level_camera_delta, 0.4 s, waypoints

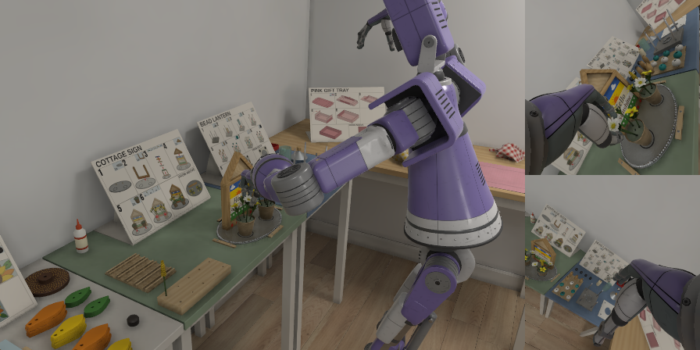R 401 210 1675, 0 100 0, -86 0 52, 96, tips 15 -12 123, 21 106 124, 4 106 125, -13 107 122. L -39 643 1333, -24 95 19, 26 26 -93, 28, tips 17 -26 124, 21 -69 126, 3 -69 126, -10 -40 66. Base. Camera 799, 0 39 92, 100 0 0

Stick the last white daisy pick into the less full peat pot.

R500500500 L500509502500500500485t500487497i500506499m501507497r500501499
